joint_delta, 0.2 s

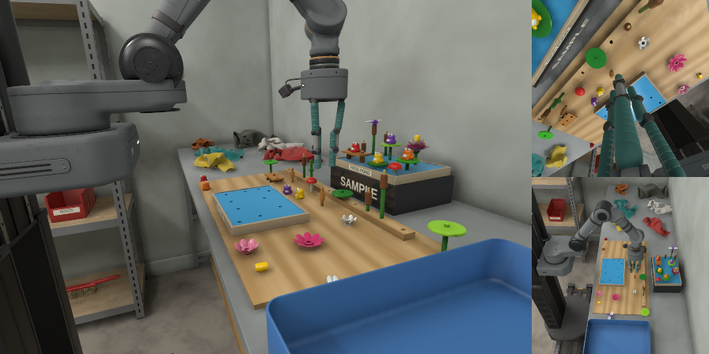R joints -10 15 28 111 -13 49 -18, 554 -1 129, -2 0 -100, 1 -100 0, 28. Torso joints 762. Base. Camera 219 -595 279, 30 92 -26, 95 -32 -5

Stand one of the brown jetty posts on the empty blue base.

R484503551509527421532500 B500500500
